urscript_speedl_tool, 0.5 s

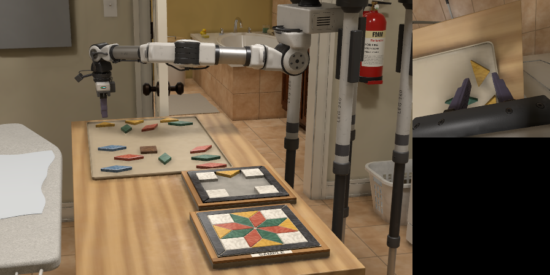R -378 600 2268, 1 100 0, -21 0 98, 43. Base. Camera 655, 0 29 96, 100 0 0

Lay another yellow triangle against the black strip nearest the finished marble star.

speedl(in_tool([-0.001, 0.004, 0.024, 0.02, 0.00, -0.04]), a=5)
rq_move(155)
set_base([0.000, 0.000, 0.000])
